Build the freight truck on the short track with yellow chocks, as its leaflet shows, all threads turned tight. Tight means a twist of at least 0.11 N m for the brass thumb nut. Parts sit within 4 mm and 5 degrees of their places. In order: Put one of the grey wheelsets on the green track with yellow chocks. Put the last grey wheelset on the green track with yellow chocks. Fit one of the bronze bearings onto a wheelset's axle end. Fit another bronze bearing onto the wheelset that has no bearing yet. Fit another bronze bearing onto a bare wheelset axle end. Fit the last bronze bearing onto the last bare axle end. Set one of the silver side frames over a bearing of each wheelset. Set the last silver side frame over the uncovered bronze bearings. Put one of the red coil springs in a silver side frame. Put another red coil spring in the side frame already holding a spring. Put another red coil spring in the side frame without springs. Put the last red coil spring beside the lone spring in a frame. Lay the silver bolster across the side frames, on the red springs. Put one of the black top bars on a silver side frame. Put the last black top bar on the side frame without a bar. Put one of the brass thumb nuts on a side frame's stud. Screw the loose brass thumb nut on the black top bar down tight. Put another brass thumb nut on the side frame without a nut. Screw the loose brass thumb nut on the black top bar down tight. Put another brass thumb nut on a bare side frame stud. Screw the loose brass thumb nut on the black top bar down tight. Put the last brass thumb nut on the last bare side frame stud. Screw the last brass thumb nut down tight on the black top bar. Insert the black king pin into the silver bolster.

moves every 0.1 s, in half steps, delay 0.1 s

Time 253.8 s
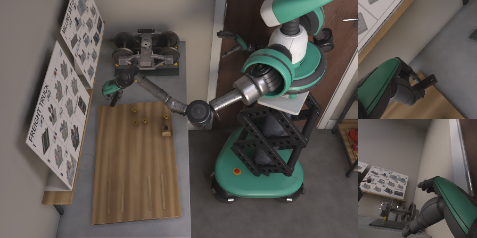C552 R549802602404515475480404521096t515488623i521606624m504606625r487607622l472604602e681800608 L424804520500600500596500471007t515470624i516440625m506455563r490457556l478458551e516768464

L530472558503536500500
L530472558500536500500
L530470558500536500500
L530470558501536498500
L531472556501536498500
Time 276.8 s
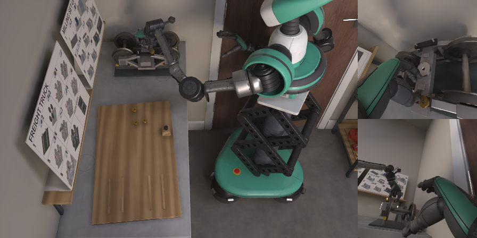C552 R549802602404515475480404522096t515488623i521606624m504606625r487607622l472604602e681800608 L461789586501600500559499419020t512466622i524432625m506431626r490460566l479461560e510769494

L516500474t505508502e500502468
L501500471t502509502
L488500472t499510501
L472500478t495509501
L463498479t493506500
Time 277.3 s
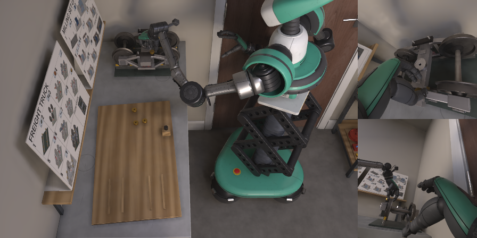C552 R550802602404514475480404522096t515488623i521606624m504606625r487607622l472604602e681800608 L462789580501600500559499419029t523475624i524432625m506431626r490460566l479461560e510769489

L480496469
L508498461t492496499
L528500474t497496500
L535498493t499496500
L535498510500500500500t501497500i500502500
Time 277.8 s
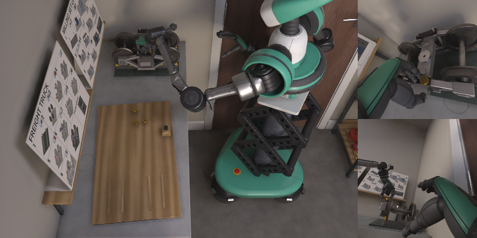C552 R549802601404515475480404521096t515488623i521606624m504606625r487607622l472604602e681800608 L462789573501600500559499419033t514478624i523427626m506431626r490460566l479461560e511770482

L532500520i500507499
L526498526i500509499m501501499
L517498532i500507499m501505498
L495500535i500501500m501507498
L473500535i500498500m500503499
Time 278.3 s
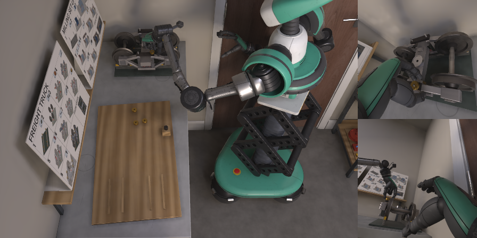C552 R549802602404514475480404521096t515488623i521606624m504606625r487607622l472604602e681800608 L468789579501600500559499419028t515475624i524434625m506430625r490460566l479461560e511770487

L466498513m500500501
L470500486
L467498474
L465500473t495498500
L484500471t491496499
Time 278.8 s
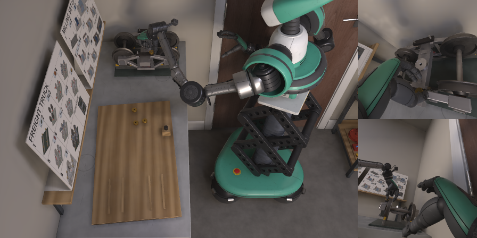C552 R550802602404514475480404522096t515488623i521606624m504606625r487607622l472604602e681800608 L461788580502600500559499419034t522480625i524431625m506431626r490460566l479461560e510769489

L508502474t491492498
L525502493t495494499
L526502508t500499500
L516500512t502501500
L507500505t503502500
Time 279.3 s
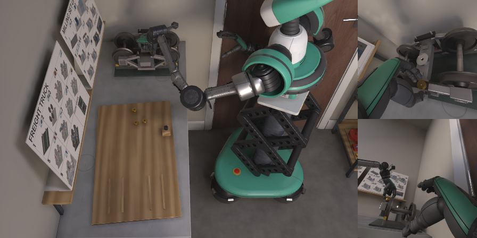C552 R549802602404514475480404521096t515488623i521606624m504606625r487607622l472604602e681800608 L463789577501600500559499419027t513474624i524431625m506431626r490460566l479461560e511770486

hold
hold
Lm500500499
hold
hold
L500500500
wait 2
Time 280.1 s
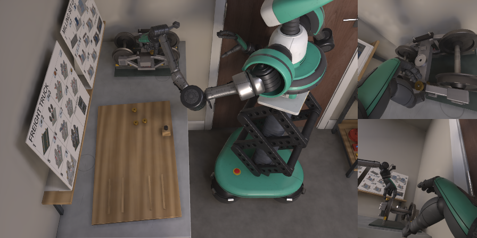C552 R549802602404515475480404521096t515488623i521606624m504606625r487607622l472604602e681800608 L464789577501600500559499419029t515475624i524431625m506431625r490460566l479461560e511770486

L502498521
L502498538e495490531
L492498521
L478498489t500497500
L467500477
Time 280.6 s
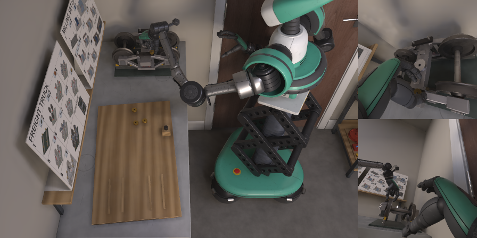C552 R550802602404514475480404522096t515488623i521606624m504606625r487607622l472604602e681800608 L463789581501600500559499419033t519479624i524431625m506431625r490460566l479461560e510769489

L465500473t495495500
L482500463t492493499
L505500455t490491499
L527502472t497496499
L535498493t501501500
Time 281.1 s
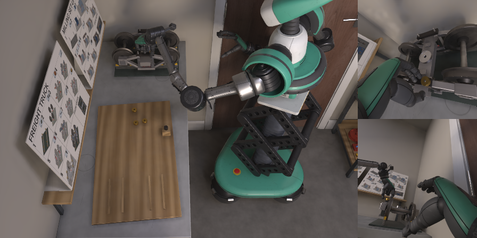C552 R549802602404515475480404521096t515488623i521606624m504606625r487607622l472604602e681800608 L461789572501600500559500420027t513473624i524430625m506431625r490460566l479461560e511770482

L536498508i500501500
L535500520i500506499
L528500527i500510499
L522498535500502500500i499510499m501502500
L501498540
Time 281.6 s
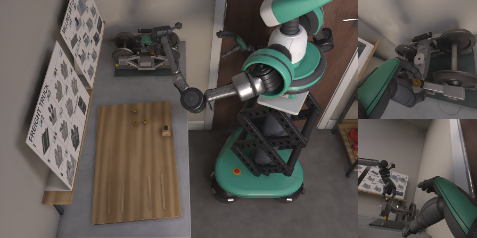C552 R549802602404515475480404521096t515488623i521606624m504606625r487607622l472604602e681800608 L468789578501600500560500420029t515475624i524433625m506429625r490460566l479461560e511771485

L476500534i500499500m500504500
L467502511m500501500
L469500485
L467498474t498499500m500499500
L465500473t494498500
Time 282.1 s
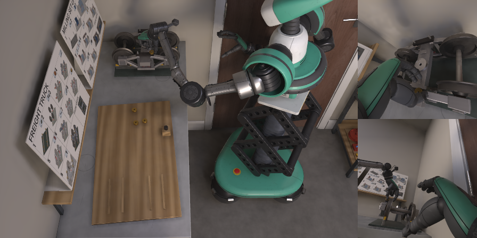C552 R550802602404514475480404522096t515488623i521606624m504606625r487607622l472604602e681800608 L461789580501600500559499419031t522478625i524432625m506432625r490460566l479461560e511769489

L484500471t491497499
L505502469t489494499
L521504491t494495499
L526500508t500499500
L519500511
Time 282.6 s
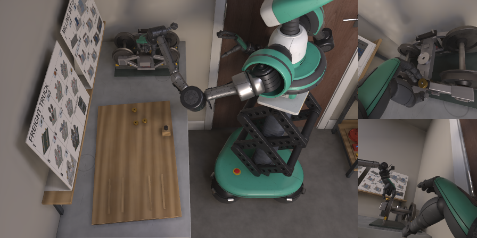C552 R549802601404515475480404521096t515488623i521606624m504606625r487607622l472604602e681800608 L462789575500600500559500420028t513474624i524432625m506431625r490460566l479461560e511770485

Lt502501500
hold
Lt501501500
Lt501498500i500502500m500503500
L497500500t501496500i500504500m500505500
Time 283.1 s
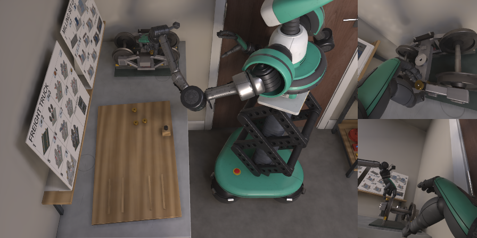C552 R549802602404515475480404521096t515488623i521606624m504606625r487607622l472604602e681800608 L464789576500600500559500420028t515475624i524432625m506432625r490460566l479461560e511770485

Lt500496500i500504500
L497500500t500496500i500504500m500505500
Lt500496500i500504500m500505500
Lt500501500i500504500m500499500
L500500500500504500500t500499500i500501500m500501500
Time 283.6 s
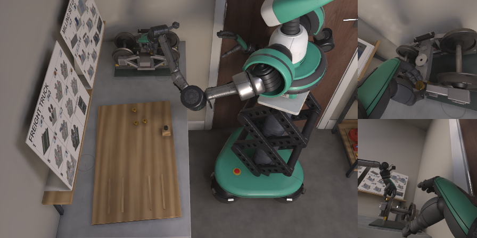C552 R549802602404515475480404521096t515488623i521606624m504606625r487607622l472604602e681800608 L463789577500600500559500419019t515471625i524437626m506438625r490460566l479461560e511770485

L500500500500522500500t501487496i499505498m500506497r500500498l500500499
L501500498500542500500t502475491i498510496m499512495r500500497l500500497
L501500498500550500500i498510496l501500497
L500500500500552500500t501477492i498512496r500500497
L500500500501552498500m500510496r500500497l501499497
